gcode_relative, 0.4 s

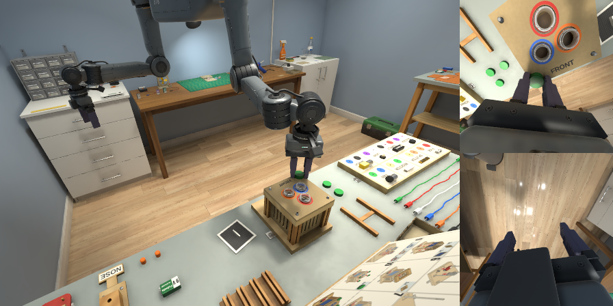R 393 -313 173, 0 0 -100, 0 -100 0, 94. L 138 573 138, 0 0 -100, 52 -85 0, 28. Base. Camera 664 773 565, -62 -57 -54, -65 76 -5

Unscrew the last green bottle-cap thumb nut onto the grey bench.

T2 G91 G1 X0.0 Y0.0 Z0.0 A0.0 B0.0 C51.3 S18.6
